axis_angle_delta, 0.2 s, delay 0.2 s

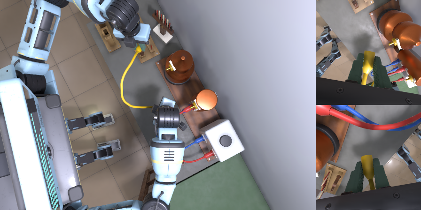R 489 47 1026, -5 21 -98, -61 -78 -14, 19. L 470 277 1181, 9 -21 -97, 88 -45 18, 20. Camera 469 7 2004, 1 6 -100, 97 -26 0

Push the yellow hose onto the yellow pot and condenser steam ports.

right position: 1.1 -0.9 0.9; rotation: -0.26 -0.73 0.64 17.3; gripper: 0.0
left position: 0.5 -1.6 -2.7; rotation: 0.53 -0.42 -0.74 16.1; gripper: 0.0
